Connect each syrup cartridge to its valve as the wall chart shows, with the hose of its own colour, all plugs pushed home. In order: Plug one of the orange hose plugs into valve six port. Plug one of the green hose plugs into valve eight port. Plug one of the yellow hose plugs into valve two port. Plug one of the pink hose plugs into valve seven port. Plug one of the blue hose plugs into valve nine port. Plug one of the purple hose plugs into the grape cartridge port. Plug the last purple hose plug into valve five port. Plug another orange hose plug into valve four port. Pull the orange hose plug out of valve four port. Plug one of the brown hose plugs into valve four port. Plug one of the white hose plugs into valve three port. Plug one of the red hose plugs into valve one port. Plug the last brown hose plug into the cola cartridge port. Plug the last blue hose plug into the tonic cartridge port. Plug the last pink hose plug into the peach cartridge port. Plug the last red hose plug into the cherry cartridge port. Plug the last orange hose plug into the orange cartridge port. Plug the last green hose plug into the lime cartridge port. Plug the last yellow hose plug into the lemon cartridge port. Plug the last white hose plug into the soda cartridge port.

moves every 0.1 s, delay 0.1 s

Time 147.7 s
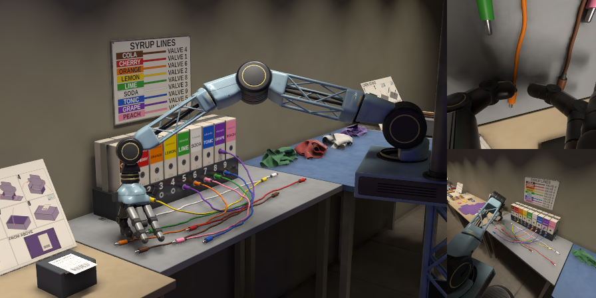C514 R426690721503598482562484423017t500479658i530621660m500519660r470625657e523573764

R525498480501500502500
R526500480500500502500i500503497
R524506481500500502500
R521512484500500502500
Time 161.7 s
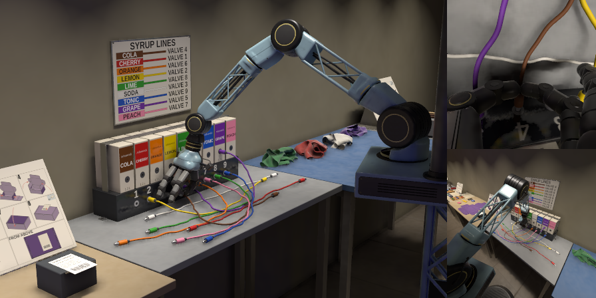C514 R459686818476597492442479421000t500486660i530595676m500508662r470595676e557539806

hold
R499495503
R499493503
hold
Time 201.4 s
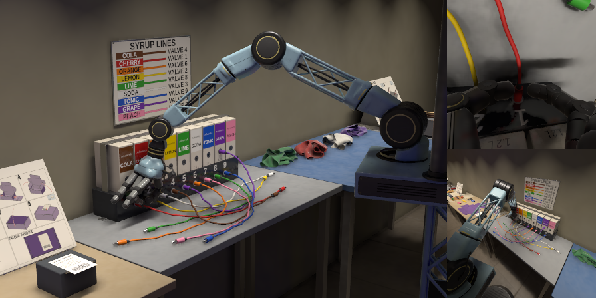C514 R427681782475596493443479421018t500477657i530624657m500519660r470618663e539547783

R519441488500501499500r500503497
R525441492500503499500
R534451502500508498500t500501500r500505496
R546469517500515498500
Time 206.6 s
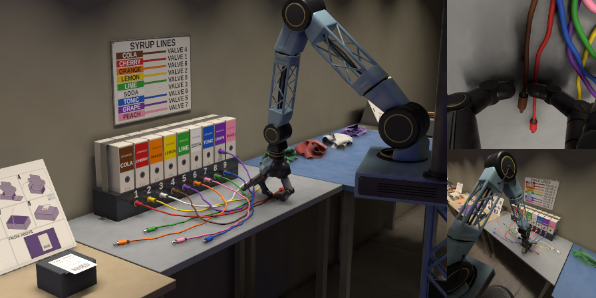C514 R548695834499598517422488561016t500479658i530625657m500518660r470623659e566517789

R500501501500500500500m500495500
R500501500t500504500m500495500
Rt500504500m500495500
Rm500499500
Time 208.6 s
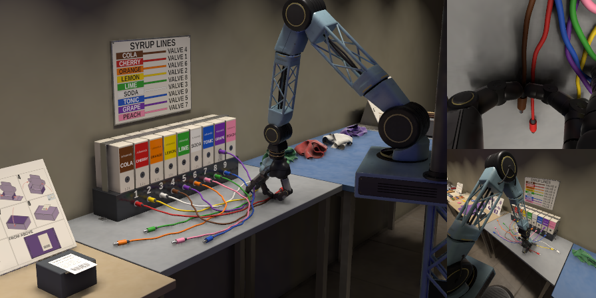C514 R548695834498598517422488561001t500490658i530610668m500514660r470608670e566517790

R501482499i500499500r500507495
R501467498501500501500i500503497r500507494
R500452497502499501500i500504497
R493445497502496501500i500503498
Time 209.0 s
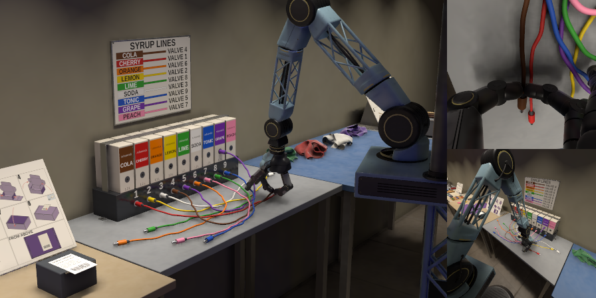C514 R548687834497598518422487561001t500490658i530608670m500514660r470612667e571511786

R483446496502491501500
R473452495502486501500
R464459493501482501500m500494497
R459464492500480501500t500504498m500493497
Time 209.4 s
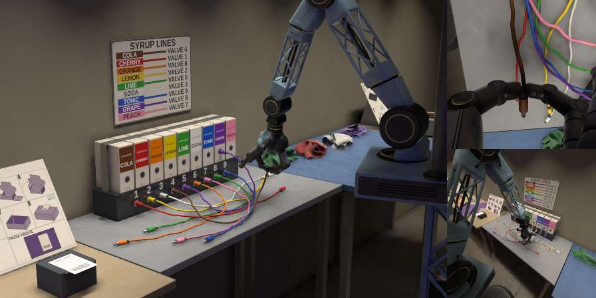C514 R542665832493598520415483550001t500490658i530611668m500514660r470611668e584497773

R457467492500479502500i500499501r500505496
R457469491500479502500t500505497m500492496
R456472487500479502500i500498501m500491496
R454478481500480502500i500497501m500491495r500504497
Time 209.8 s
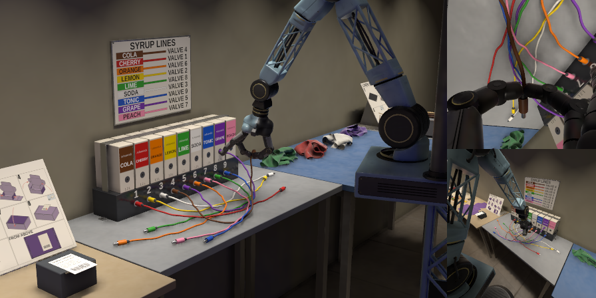C514 R524651828485597518404481522000t500490658i530610668m500513660r470611668e592493772

R453486474500480502500t500506496i500497502m500490495
R454493468499481501500t500504497m500493496
R454498464499482501500t500504498i500501500m500494497
R455500462499483501500m500493497r500504497
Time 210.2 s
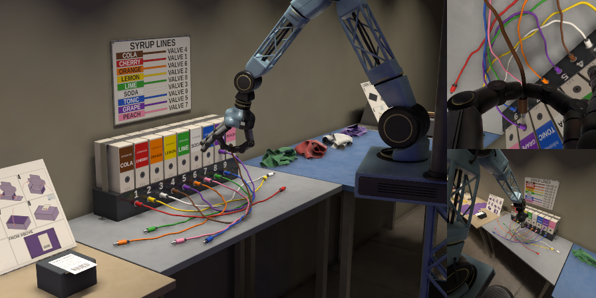C514 R504644817479597513402480494000t500490658i530607670m500513660r470611668e590494772

R455501461500483501500
R455501461500483501500t500503498i500502498m500495498r500505496
R455501462499483501500i500503498m500495497r500505496
R455501462499483501500t500504498m500494497
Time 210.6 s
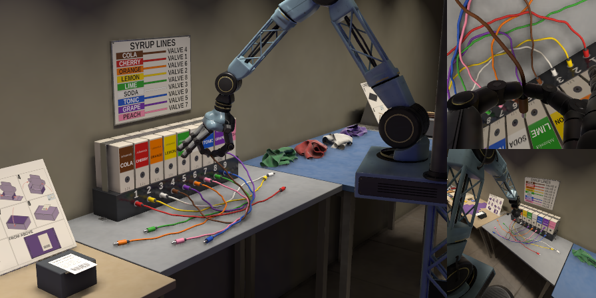C514 R485644801477597507407480469000t500490658i530608669m500513660r470612667e582498772

R455501462500483501500t500505497i500501499m500493496r500504497
R455501461500483501500i500499501m500492496
R455503461499483500500i500498501r500502498
R456507463499484500500t500506496i500497502m500491495
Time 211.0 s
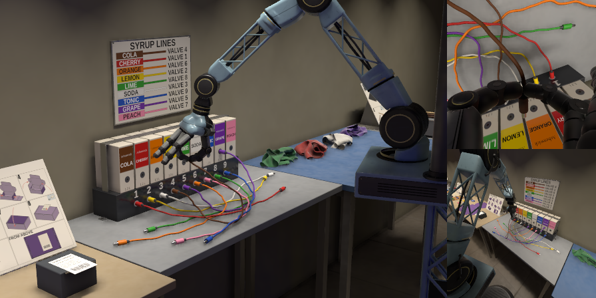C514 R465644784476597501418480447000t500490658i530611668m500513660r470615665e572505773

R456513465499485501500i500497502m500490495r500499500
R456520467499487501500t500507496i500497502m500490494
R458527471499489500500i500497502m500489494r500503498
R463530480499491500500t500508495i500496502m500488493r500503498
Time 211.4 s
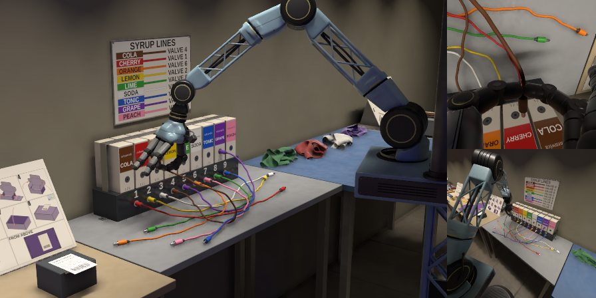C514 R446650769477597494432480430000t500490658i530607670m500512660r470609669e557517773

R473528491499495501500i500496502
R484520500t500507496i500496502m500489494
R494509502t500505497i500499500m500492496
R499501501500500501500t500502499i500504498m500496498r500502498
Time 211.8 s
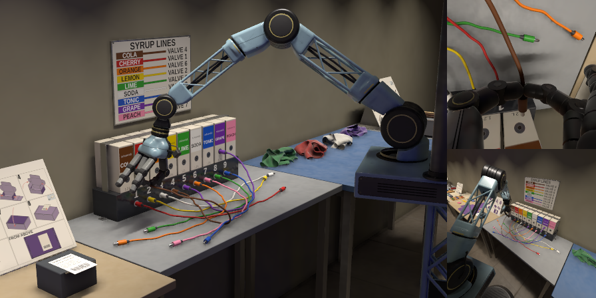C514 R434661764479597492438480424000t500490658i530603672m500512660r470612667e546531774

Ri500508496r500504497
Rt500503498i500509495
Ri500506496r500502498
R500500500i500504497r500503498
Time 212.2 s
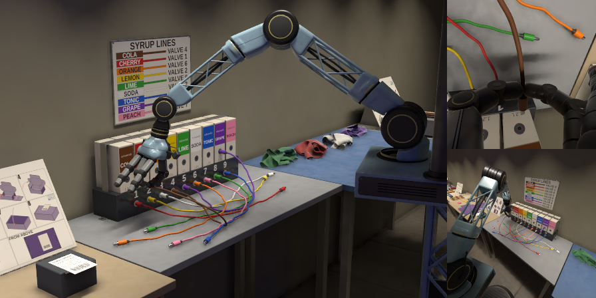C514 R434661764478597492438479424000t500490658i530610669m500513660r470616665e546531774

Ri500503498r500502498
R495498506499500499500r500499500
R487495513498500498500i500501499r500499501
R483494518497501497500r500498501
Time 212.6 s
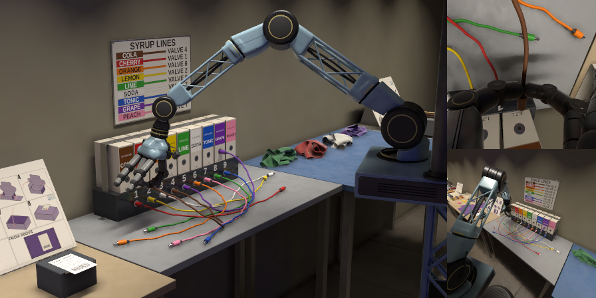C514 R433661765478597491438479425000t500490658i530614666m500513660r470616664e545532774

R483494518497501497500
R488495512498501498500r500499500
R495498505
hold
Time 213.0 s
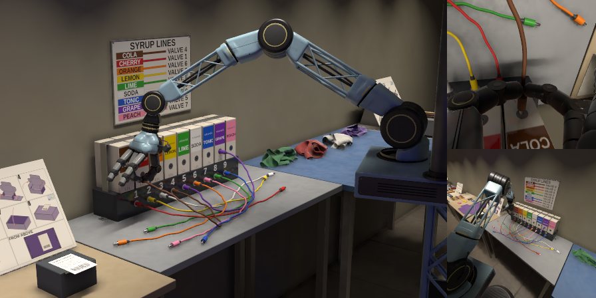C514 R427659772482598488436479426000t500490658i530614665m500513660r470614665e542539779

R500500500500500500500
R500500500
hold
R498501500
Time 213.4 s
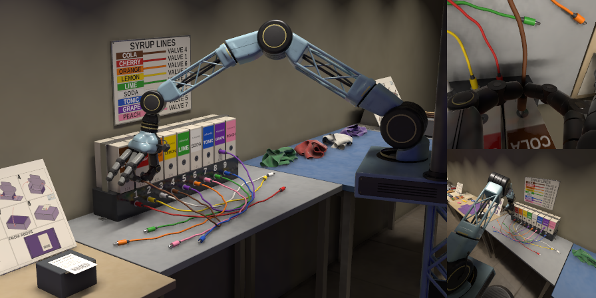C514 R426659772482598488436479426000t500490658i530614665m500513660r470615664e542539779

R496504501
R495506502
R495505502
R496502502501499502500
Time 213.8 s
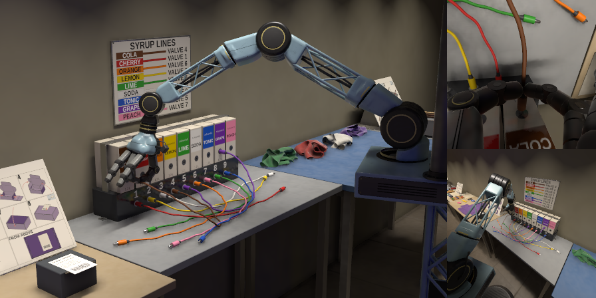C514 R425660772482598488436479426000t500490658i530614665m500513660r470615664e541541779

R498500502503497504500
R500499503504496505500
R500498503504496505500
R499499503503497504500
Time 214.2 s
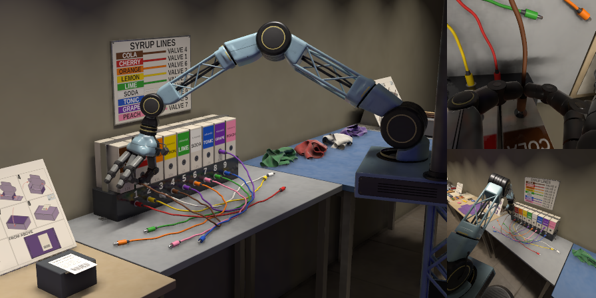C514 R424661773479597490440479423000t500490658i530614665m500513660r470615664e541540778

R499500502
hold
hold
Ri500501500
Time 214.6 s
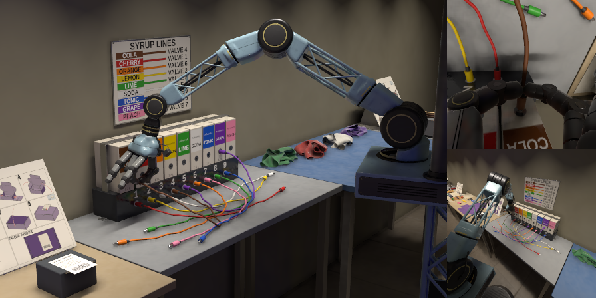C514 R424661773476597492442479421000t500490658i530614665m500513660r470615664e542538778

R497499503i500501499
R495499505i500501499r500501500
R494498506i500501499r500501499
R493498506r500501499
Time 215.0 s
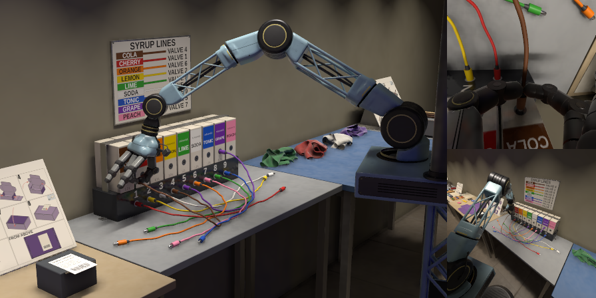C514 R423661774476597492442479421000t500490658i530615664m500513660r470616664e542539778

R494499506
R494499506m500494497
R494499506t500505497m500493497r500500501
R493498507i500499501m500492496r500499501
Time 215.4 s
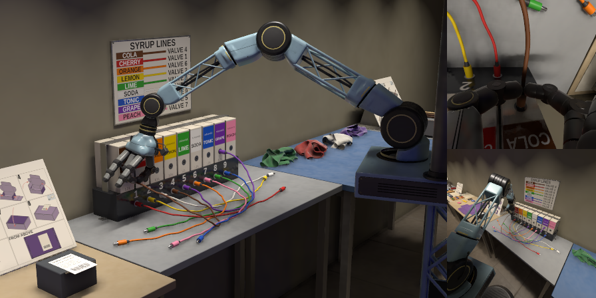C514 R422660775476597492442479421002t500489659i530616664m500514660r470617663e541540779

R491498507
R491497508t500506496i500497502m500491495
R491497508t500507496m500490495r500498501
R491497509
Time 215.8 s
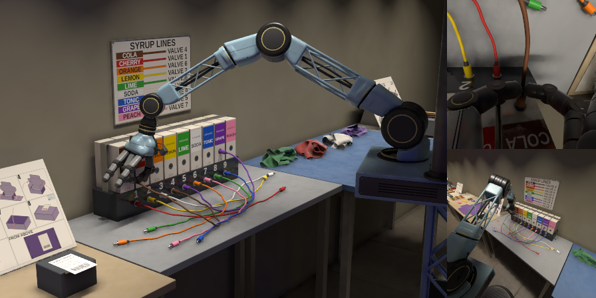C514 R421660775476597492442479421002t500489659i530614665m500513660r470615665e540541779

Rt500508495i500498501m500489494r500497502
hold
Rt500509494i500498502m500487493r500497502
hold
R499501501500500500500t500510494i500498502m500486492r500498502
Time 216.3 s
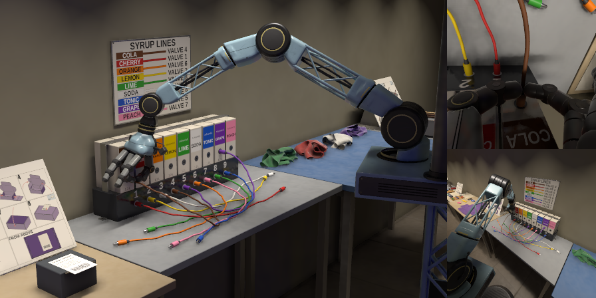C514 R421660776476597492442479421002t500489659i530612667m500513660r470612667e540542779

R499500501t500507495i500500499m500489494r500501500
R499499501500500501500t500499497i500507495m500496497r500507495
R499498502501500501500t500492499i500513490m500503499r500512490
Rt500491500i500512490m500506500r500512490
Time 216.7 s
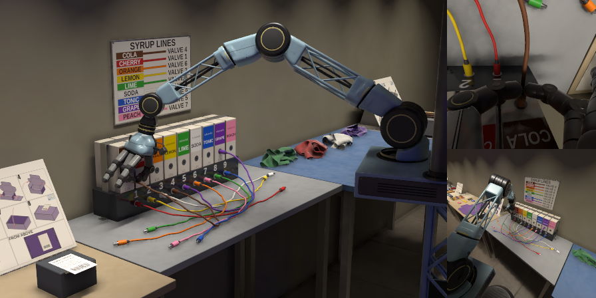C514 R421660776476597492442479421002t500488658i530613667m500513660r470613667e541541779

Rt500491500m500507501
Rt500492501i500504496m500504501
Rt500497500m500501500
R504491496t500500501
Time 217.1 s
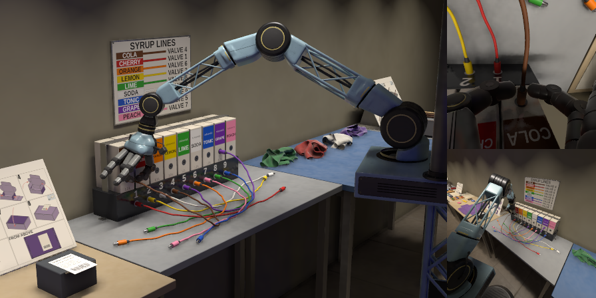C514 R421660776476597493442479421017t500479658i530620661m500519660r470624657e541541779

R510479492t500501500
R522472483500496500500
R534475474500490500500
R537484472501483499500
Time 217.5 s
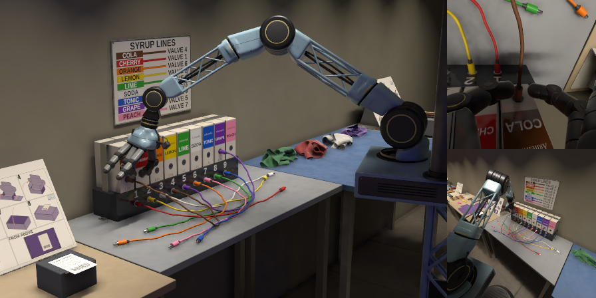C514 R425653772475597492444479420017t500479658i530621660m500519660r470624657e545534777

R533493475501476499500
R528499477501472498500i500505496
R527501480501471498500
R526500480501471499500
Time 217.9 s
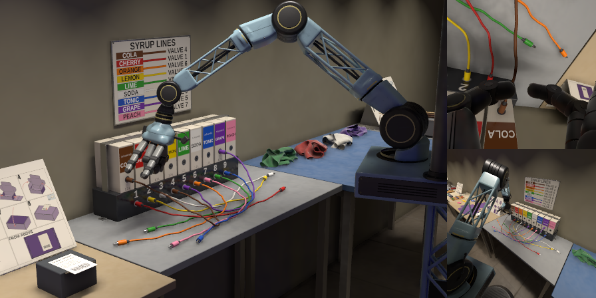C514 R439649761479597487472482406017t500479658i530622660m500519660r470624657e553524780

R526500481501471499500i500501499
R526501481501471499500
R526501480502471499500
R526500480502471500500
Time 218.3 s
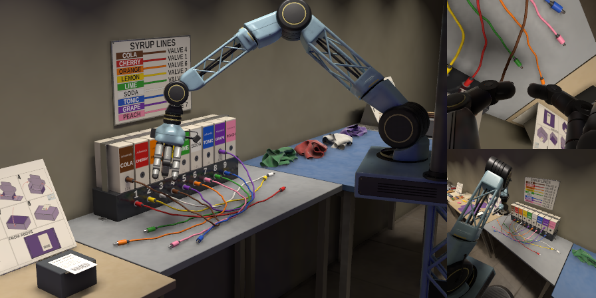C514 R450649753487598482513484402017t500479658i530625657m500519660r470624657e557523785

R526500480501471500500
R526501482501472500500
R525501481501472500500
R525503480501472500500
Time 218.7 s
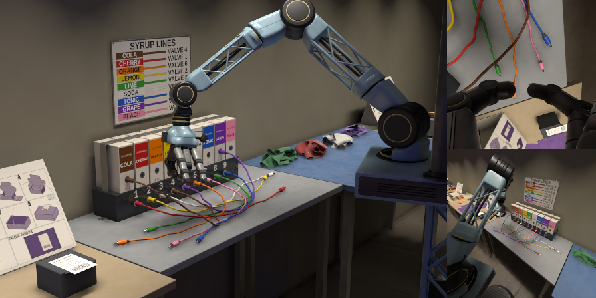C514 R462649744494598481553487416017t500479658i530625657m500519660r470624657e560522788

R525506480501472500500
R524517481501473501500
R523530483501474501500
R519545486501477501500
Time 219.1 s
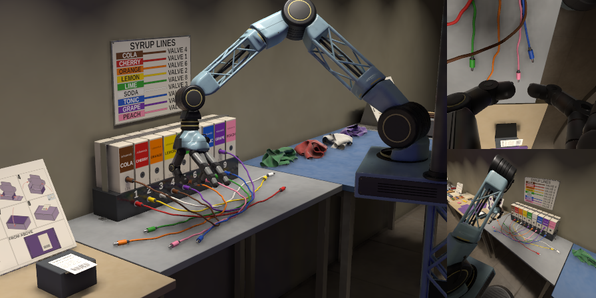C514 R472653736500598482583490445017t500479658i530625657m500519660r470624657e560523790

R514555489500482501500
R510552492500488500500
R507540495500492500500
R504522497500495501500
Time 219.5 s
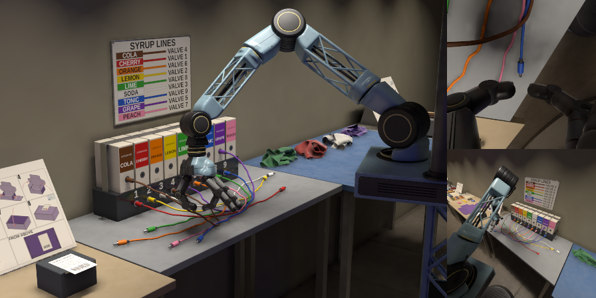C514 R479674731504599484595491470017t500479658i530625657m500519660r470624657e552533791

R502509499
hold
hold
R501509502503501500500
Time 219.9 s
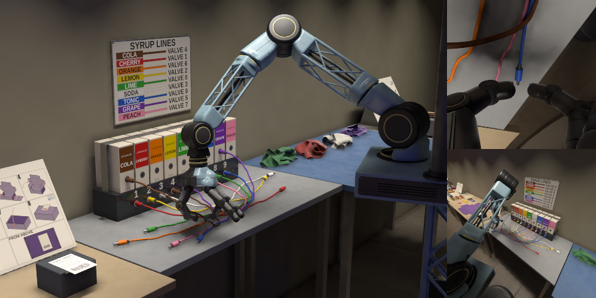C514 R480680730504599484596491474017t500479658i530625657m500519660r470624657e549537791

R502520505506502501500
R503529506508502501500
R503530506508502501500
R503523505507502501500
